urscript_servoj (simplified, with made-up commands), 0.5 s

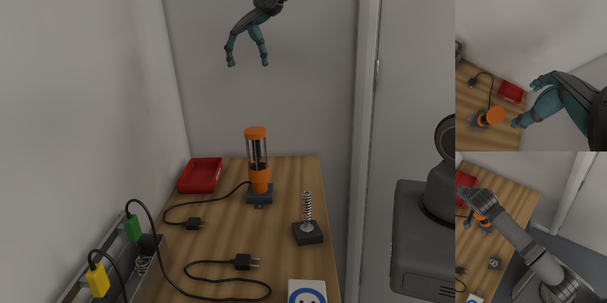R joints 38 0 32 85 2 59 -2, 503 -28 371, 0 0 -100, 100 -7 0, 72, tips 12 -3 104, 18 81 106, 3 81 106. Torso joints 511. Base. Camera 200 674 512, 43 -79 -43, -90 -43 -12
servoj([0.6625, -0.0060, 0.5586, 1.4776, 0.0304, 1.0225, -0.0430])
rq_move(27)
set_thumb([0.012, -0.003, 0.104])
set_index([0.018, 0.081, 0.106])
set_middle([0.003, 0.081, 0.106])
set_torso([0.511])
set_base([0.000, 0.000, 0.0000])

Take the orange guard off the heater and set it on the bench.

servoj([0.6900, -0.0138, 0.5836, 1.5043, 0.0368, 1.0024, -0.0462])
set_thumb([0.013, -0.004, 0.105])
set_index([0.018, 0.082, 0.106])
set_middle([0.003, 0.082, 0.106])
set_torso([0.464])
set_base([0.000, 0.000, 0.0001])
